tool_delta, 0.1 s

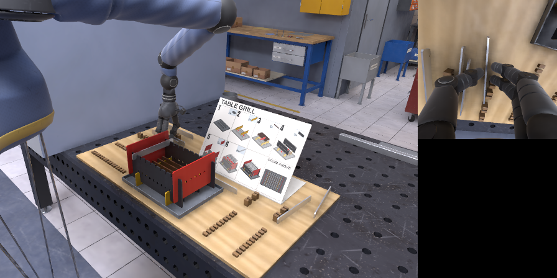R -171 655 1360, -3 100 -5, -54 -6 -84, 12, tips 0 -18 176, 15 16 178, -15 17 178. Base. Camera 725, 1 44 90, 100 -2 0

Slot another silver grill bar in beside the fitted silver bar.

R500500502500500500500t500500500i500499500m500501500 B500500500
